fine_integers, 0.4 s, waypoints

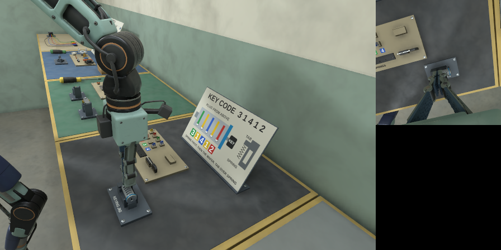R 605 -141 66, 1 -1 -100, 50 -87 1, 1. Camera 698 -536 437, 7 87 -49, 100 -3 9
60474,-14117,6641,30272,8032,111,74

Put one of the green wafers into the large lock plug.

60470,-14114,6663,30349,8053,51,1073
